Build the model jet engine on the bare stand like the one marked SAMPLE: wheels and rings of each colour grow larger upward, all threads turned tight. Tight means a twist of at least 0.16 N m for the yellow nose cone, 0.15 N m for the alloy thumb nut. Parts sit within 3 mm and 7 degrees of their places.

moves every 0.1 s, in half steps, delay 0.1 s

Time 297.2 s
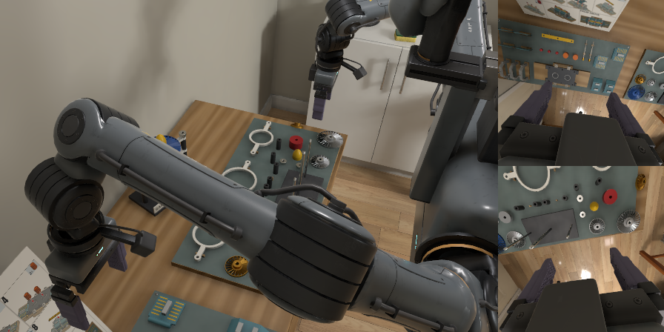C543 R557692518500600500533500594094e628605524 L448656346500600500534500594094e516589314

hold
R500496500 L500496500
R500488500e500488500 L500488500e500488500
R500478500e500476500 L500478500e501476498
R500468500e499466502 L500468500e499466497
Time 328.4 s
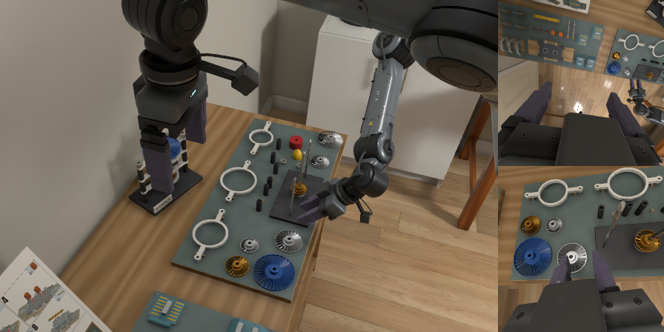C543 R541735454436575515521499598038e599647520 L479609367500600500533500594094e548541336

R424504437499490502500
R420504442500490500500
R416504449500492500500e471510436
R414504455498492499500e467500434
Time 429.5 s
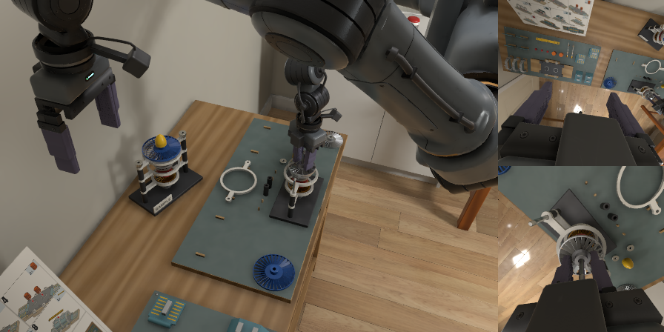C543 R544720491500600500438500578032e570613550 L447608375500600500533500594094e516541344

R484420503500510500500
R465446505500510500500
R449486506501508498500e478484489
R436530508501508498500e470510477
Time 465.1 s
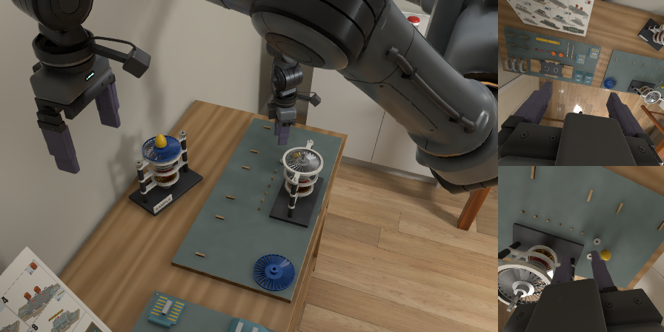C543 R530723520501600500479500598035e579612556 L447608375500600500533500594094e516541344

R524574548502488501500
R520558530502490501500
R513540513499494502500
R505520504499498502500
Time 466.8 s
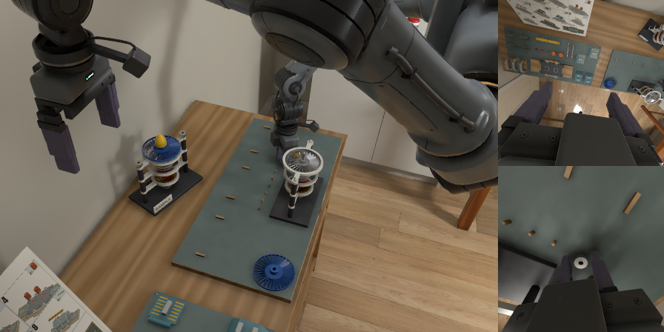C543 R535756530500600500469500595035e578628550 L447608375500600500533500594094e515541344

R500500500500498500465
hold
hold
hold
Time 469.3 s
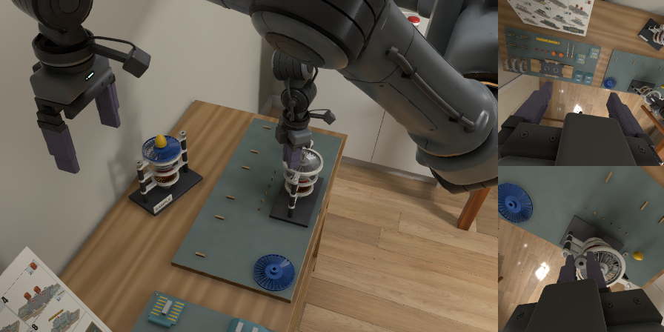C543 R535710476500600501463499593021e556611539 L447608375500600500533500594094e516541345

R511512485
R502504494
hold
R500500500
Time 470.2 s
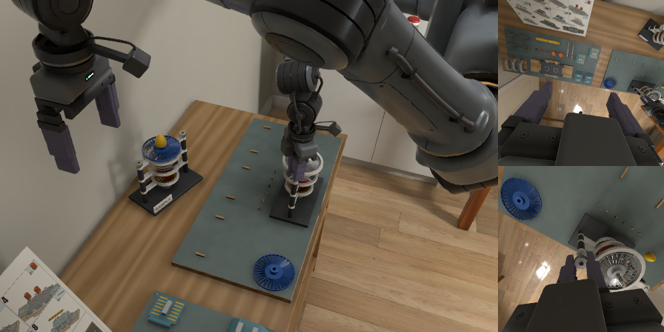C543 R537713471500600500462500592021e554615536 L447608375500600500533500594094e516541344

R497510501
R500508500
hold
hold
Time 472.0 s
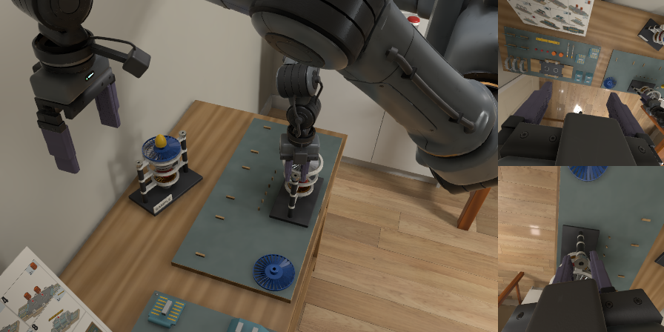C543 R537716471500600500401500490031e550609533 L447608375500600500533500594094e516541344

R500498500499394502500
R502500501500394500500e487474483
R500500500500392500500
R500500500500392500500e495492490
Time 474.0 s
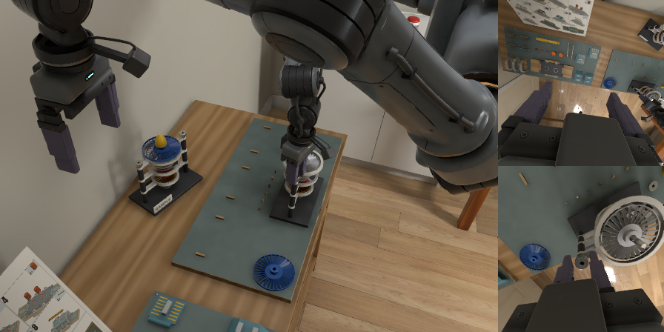C543 R537716471500600500557500582023e545597527 L447608375500600500533500594094e516541345

R500500500500604500500
R500500500500608500500
R500500500500606500500e511522516
R500500500498606499500
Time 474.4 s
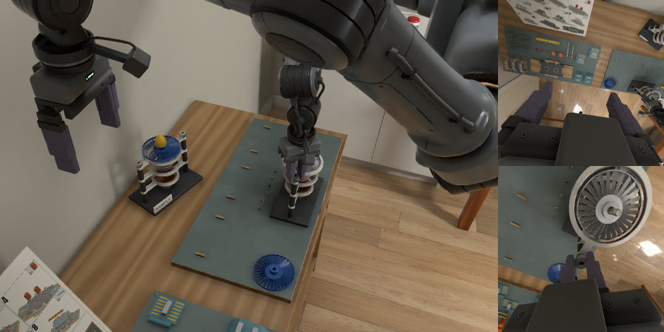C543 R537716471500600501598500522020e547603530 L447608375500600500533500594094e516541345

R500500500500606500500
R500500500500606500500
R500500500500606500500e511522510
R500500500500606500500
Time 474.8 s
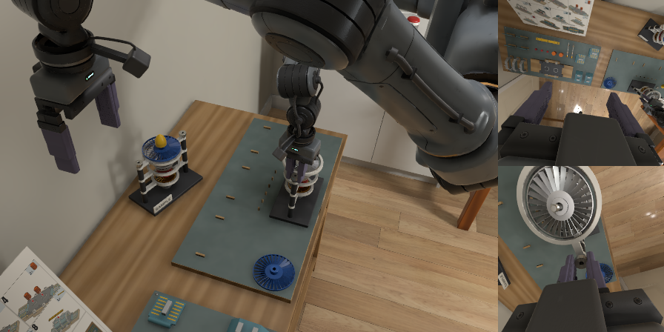C543 R537716471500600500582500443020e550608533 L447608375500600500533500594094e516541345

R500500500500606500500
R500500500500606500500e510518508
R500500500500606500500
R500500500500606500500
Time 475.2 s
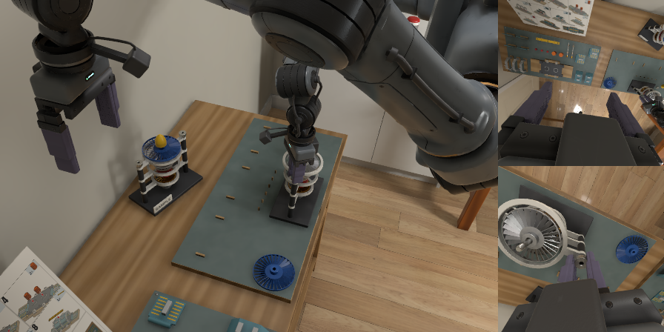C543 R537716471500600500515500401020e553613535 L447608375500600500533500594094e516541344

R500500500500606500500
R500500500500606500500
R500500500500606500500e509516505
R500500500500606500500e498496499
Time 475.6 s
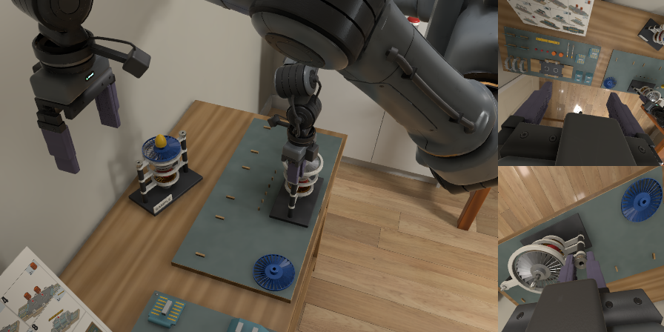C543 R537716471500600500438500422020e555618536 L447608375500600500533500594094e516541344

R500500500500606500500e498496499
R500500500500606500500
R500500500500606500500e499498502
R500500500500606500500e496490501
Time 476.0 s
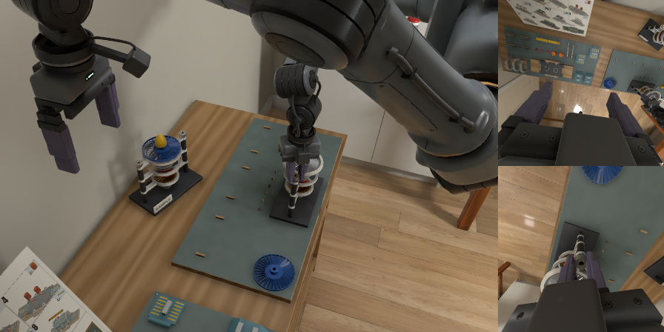C543 R537716471500600500400500492020e556619536 L447608375500600500533500594094e516541344

R500500500500606500500
R500500500500606500500e500500500
R500500500500606500500e496492499
R500500500500606500510
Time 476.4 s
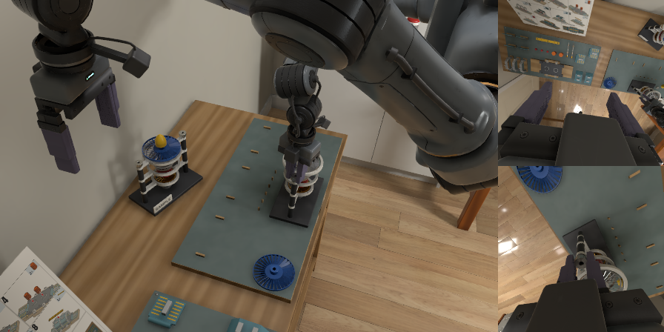C543 R537716471500600500426500568020e555619536 L447608375500600500533500594094e516541345

R500500500500606500500e509516505
R500500500500582500500
R500500500500538500500
hold
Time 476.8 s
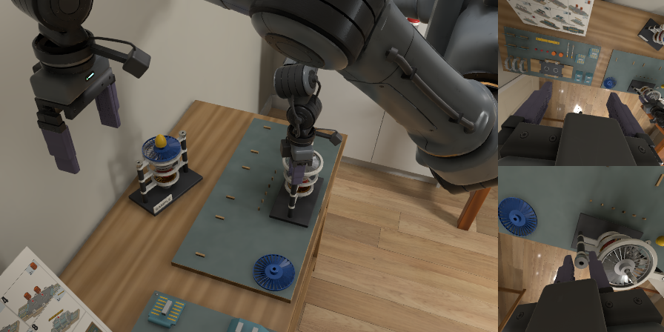C543 R537716471500600500492500600030e556621537 L447608375500600500533500594094e516541344

hold
R500500500500500500500
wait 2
R500500500500454500500
R500500500500408500500e491480497
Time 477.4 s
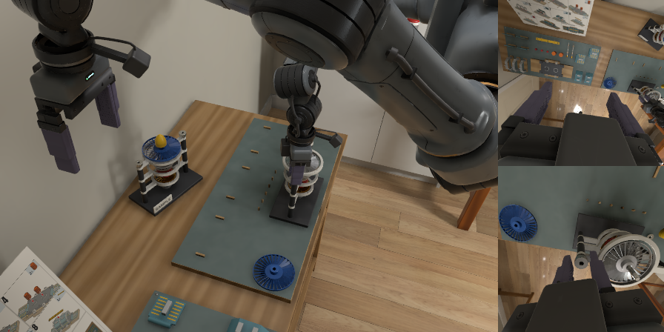C543 R537716471500600500491500600030e557621537 L447608375500600500533500594094e516541344

R500500500500396500500
R500500500500396500500
R500500500500394500500e489478496
R498500499500394500500
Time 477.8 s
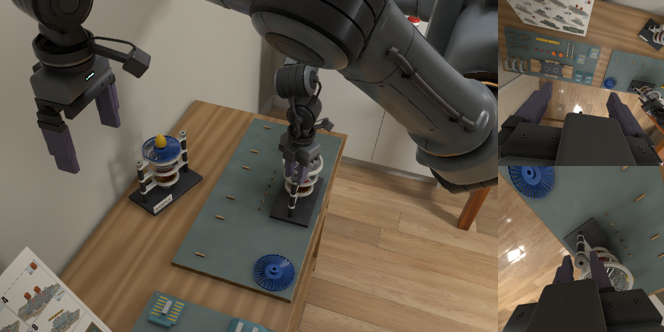C543 R537716471500600500422500562030e555617536 L447608375500600500533500594094e515541344

R500500500500394500500
R503500499500394500500e489476494
R500498500500394500500
R500500500500394500500
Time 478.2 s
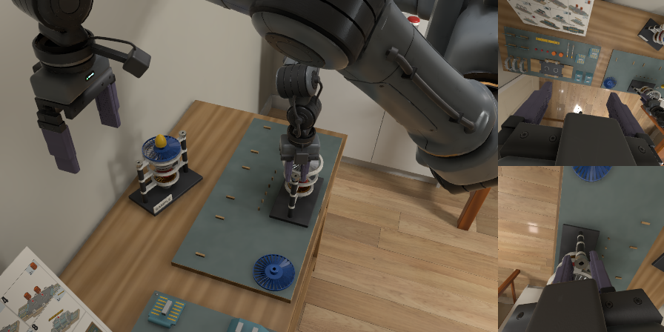C543 R537716471500600500401500485030e552612535 L447608375500600500533500594094e516541345

R500500500500394500500e487474489
R500500500500394500500
R500500500500394500500
R501500498500394500500
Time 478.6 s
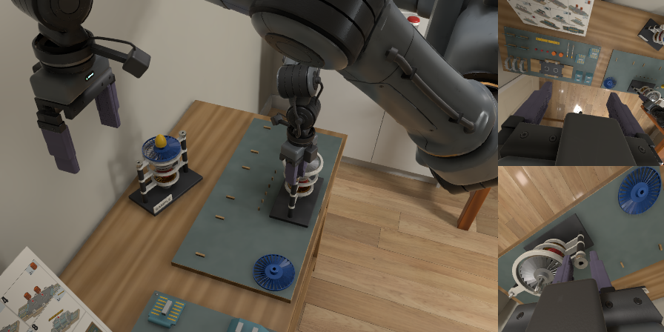C543 R537716471500600500444500417030e549607532 L447608375500600500533500594094e516541344

R500500500500394500500e487470489
R500498500500394500500
R500498500500394500500e498494499
R500500500500396500500
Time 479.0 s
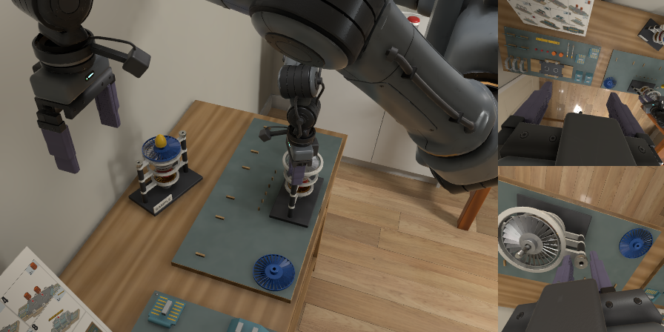C543 R537716471500600501523500403030e546601529 L447608375500600500533500594094e516541344

R500502500500396500500e500502500
R498500499500394500500e501500504
R500500500500394500500
R500500500500394500500e501502503
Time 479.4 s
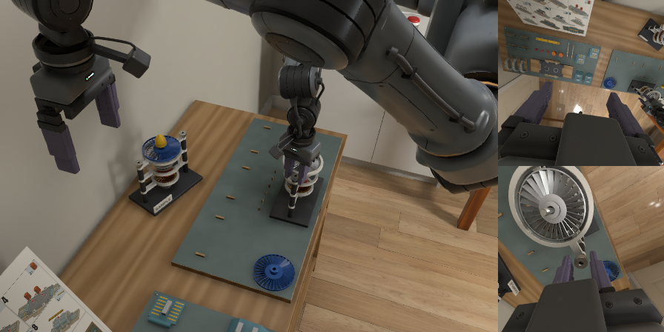C543 R537716471500600501586500450030e546602529 L447608375500600500533500594094e515541344

R500500500500394500500
R501500503500394500500e503500505
R498500499500394500500
R500500500500394500470
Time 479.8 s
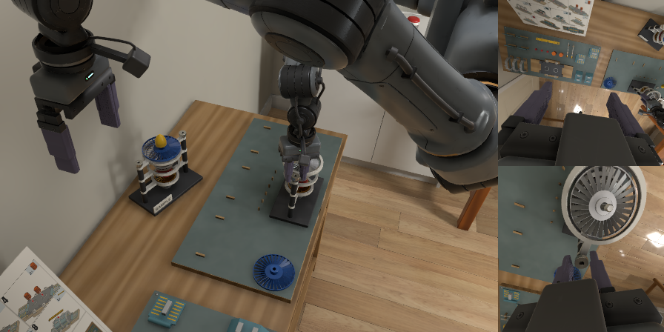C543 R537716471500600500596500529030e546601529 L447608375500600500533500594094e515541344

R498500499500394500500
R500500500500410500500
R500500500500484500500
R502500501500564500500
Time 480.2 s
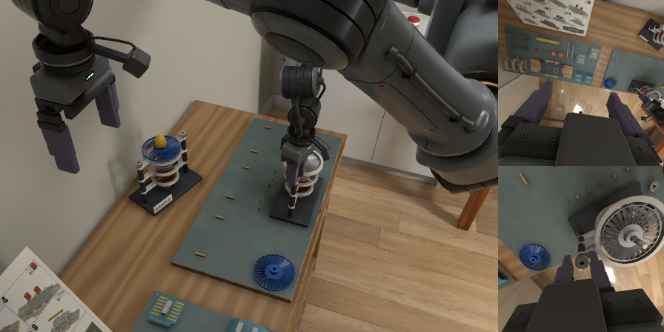C543 R537716471499600500557500582023e544597526 L447608375500600500533500594094e515541344

R501500498500600500500
R501500498498608499500
R501500498498608499500
R501500498500606500500
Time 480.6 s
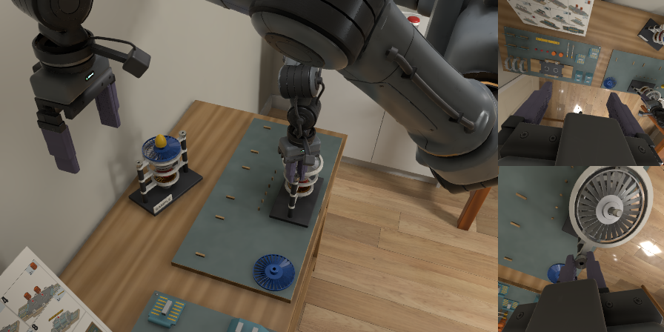C543 R537716472500600500597500522020e547602530 L447608375500600500533500594094e515541344

R501500498500606500500
R501500498498608499500
R500500500498608499500e513518513
R498500499500606500500
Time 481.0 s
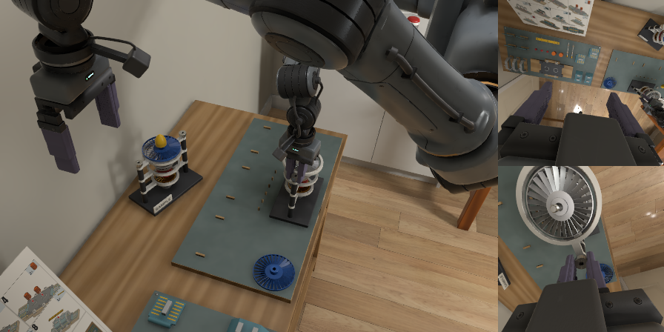C543 R537716471500600500582500443020e550608533 L447608375500600500533500594094e515541344

R498500499500606500500
R498500499500606500500
R498500499500606500500
R498500499500606500500
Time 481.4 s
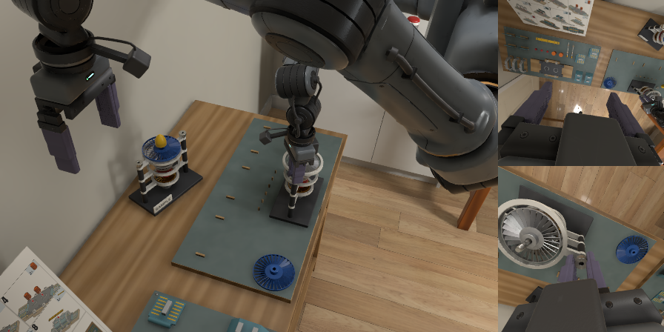C543 R537716471501600500515500401020e552613535 L447608375500600500533500594094e515541344

R498500499500606500500e509516505
R498500499500606500500
R500500500502606501500
R500500500500606500500e501504498
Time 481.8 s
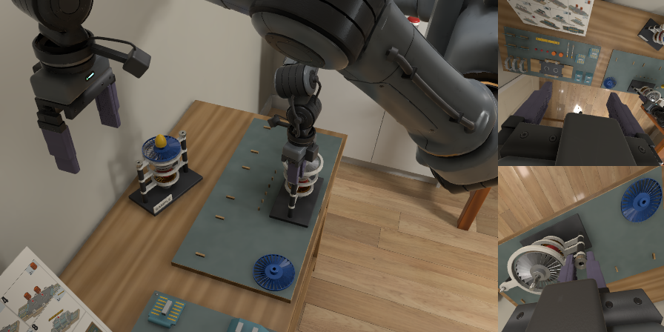C543 R537716471500600499438500422020e555618536 L447608375500600500533500594094e515541344

R500500500500606500500e496494499
R500500500500606500500
R500500500500606500500e504508501
R500500500500606500500e497494501
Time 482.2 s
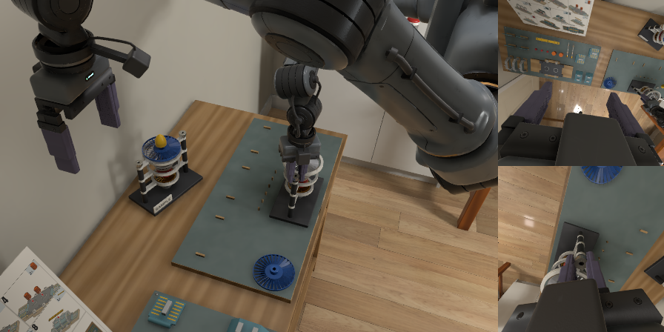C543 R537716471500600500400500493020e556619536 L447608375500600500533500594094e516541344

R500500500498606499500
R500500500498606499500e500496500
R500500500500606500500e494490498
R500500500500606500510
